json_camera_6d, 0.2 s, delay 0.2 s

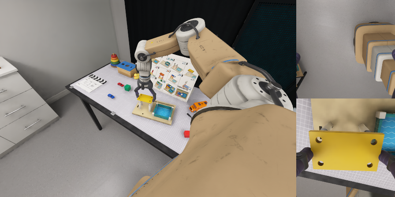R -17 -4 726, 0 70 71, 94 24 -24, 90, tips 0 -53 146, 0 53 147. L -523 250 98, 0 71 71, 64 -54 54, 126, tips 0 75 146, 0 -74 147. Base. Head -50 45. Camera 1383, 0 -71 -71
{"right": {"position": [-0.017, -0.004, 0.726], "rotation": [0.337, -0.673, 0.659, 0.941, 0.240, -0.237], "gripper": 0.090, "thumb": [0.000, -0.053, 0.146], "index": [0.000, 0.053, 0.147]}, "left": {"position": [-0.523, 0.250, 0.098], "rotation": [-0.765, -0.456, 0.455, 0.644, -0.540, 0.542], "gripper": 0.126, "thumb": [0.000, 0.075, 0.146], "index": [0.000, -0.074, 0.147]}, "base": [0.000, 0.000, 0.000], "head": [-0.871, 0.784]}

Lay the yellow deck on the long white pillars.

{"right": {"position": [-0.018, 0.002, 0.732], "rotation": [0.337, -0.676, 0.655, 0.941, 0.247, -0.230], "gripper": 0.074, "thumb": [0.000, -0.029, 0.144], "index": [0.000, 0.018, 0.143]}, "left": {"position": [-0.522, 0.250, 0.098], "rotation": [-0.765, -0.457, 0.454, 0.644, -0.540, 0.543], "gripper": 0.126, "thumb": [0.000, 0.075, 0.146], "index": [0.000, -0.074, 0.147]}, "base": [0.000, 0.000, 0.000], "head": [-0.868, 0.783]}
